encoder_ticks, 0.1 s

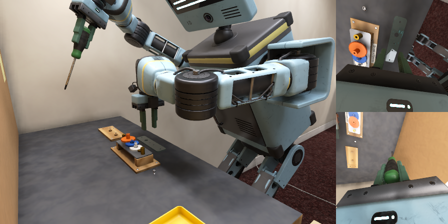R joints 149 18 -83 69 -84 94 -76, 614 -84 376, 40 12 -91, 69 61 39, 29. L joints 114 4 -81 99 -95 99 15, 413 -61 78, 1 -1 -100, -98 -19 -1, 34. Torso joints 360. Base. Camera 658 642 322, -41 -88 -25, -91 42 -2
3745,2253,1103,2831,1089,3116,1179,29,3348,2096,1123,3180,964,3170,2221,34,360,0,0,2048

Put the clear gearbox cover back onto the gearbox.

3745,2253,1103,2832,1088,3116,1180,1,3333,2090,1106,3178,952,3162,2215,34,360,0,0,2048
